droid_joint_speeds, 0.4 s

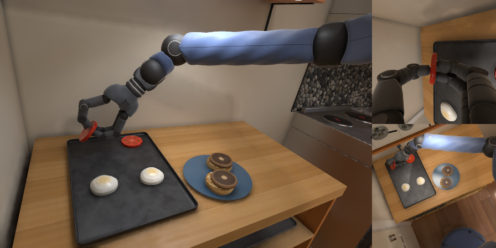R joints 73 36 -86 77 -41 9 -118, 987 -77 954, 30 63 -72, -29 -66 -70, 8, tips 0 -18 159, 15 13 160, -15 12 160. Torso joints 827. Base. Camera 402 183 1282, 58 -71 -41, -72 -67 14

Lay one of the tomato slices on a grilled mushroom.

[-0.10, 0.45, 0.04, 0.61, 0.09, -0.29, 0.25, 0.97, 0.000, 0.000, 0.000, 0.000, 0.000, 0.000, 0.000, 0.000, 0.000, 0.005, 0.000, 0.000, 0.000]
